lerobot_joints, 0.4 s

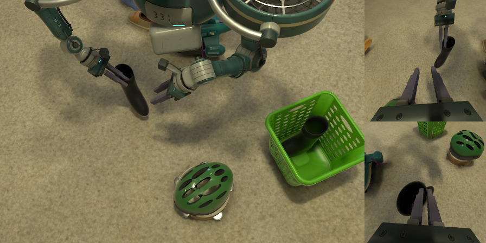R joints 41 79 -105 110 -55 21 -102, 152 -192 220, 2 64 -77, 99 -9 -5, 9. L joints 11 10 -31 124 -134 96 -40, 245 -35 347, 4 -64 -77, -100 0 -5, 31. Torso joints 16. Camera 726 217 1344, -38 -14 -92, -23 97 -5
{"right_j1.pos": 41.1, "right_j2.pos": 79.0, "right_j3.pos": -104.9, "right_j4.pos": 110.3, "right_j5.pos": -54.7, "right_j6.pos": 20.8, "right_j7.pos": -101.7, "right_grip.pos": 11, "left_j1.pos": 10.9, "left_j2.pos": 10.4, "left_j3.pos": -30.5, "left_j4.pos": 124.5, "left_j5.pos": -133.8, "left_j6.pos": 96.4, "left_j7.pos": -39.6, "left_grip.pos": 38, "t1.pos": 16.3}

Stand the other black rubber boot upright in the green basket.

{"right_j1.pos": 58.1, "right_j2.pos": 65.6, "right_j3.pos": -107.0, "right_j4.pos": 113.1, "right_j5.pos": -79.6, "right_j6.pos": 26.3, "right_j7.pos": -61.6, "right_grip.pos": 10, "left_j1.pos": 10.9, "left_j2.pos": 10.3, "left_j3.pos": -30.7, "left_j4.pos": 124.4, "left_j5.pos": -134.0, "left_j6.pos": 96.4, "left_j7.pos": -39.6, "left_grip.pos": 38, "t1.pos": 16.4}
